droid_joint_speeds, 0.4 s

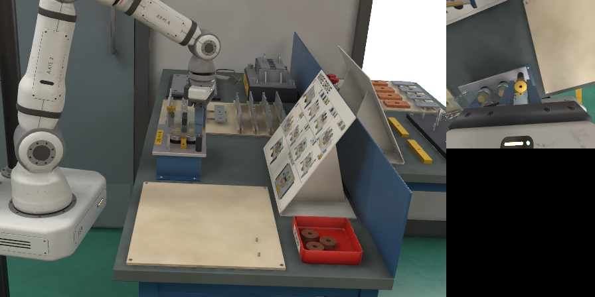R joints -28 6 115 0 59 -148, 424 194 136, 0 0 -100, -6 -100 0, 25. Torso joints 411. Base. Camera 641 -1261 685, -10 92 -38, 99 13 6

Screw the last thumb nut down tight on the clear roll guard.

[0.01, 0.00, 0.00, 0.01, 0.01, 2.17, 1.00, 0.000, 0.000, 0.000, 0.000]
